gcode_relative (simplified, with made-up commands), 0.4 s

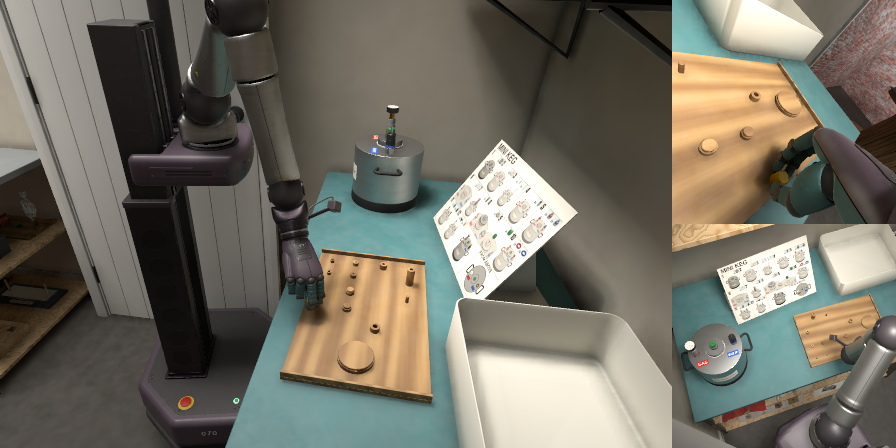R 307 -339 812, 0 1 -100, 30 -95 0, 12, tips 15 33 124, 24 61 125, 5 61 125, -9 40 60, -22 39 54. Base. Camera 290 -996 1394, 9 85 -51, 100 -8 4

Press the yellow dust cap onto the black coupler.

G91 G1 X0.0 Y0.0 Z0.0 A0.0 B0.0 C0.0 S22.1
M100 (thumb) 0.0 -2.7 0.2
M100 (index) 0.0 2.9 -0.1
M100 (middle) 0.5 2.6 0.1
M100 (ring) 0.1 -0.2 2.9
M100 (little) -0.3 -0.1 5.2
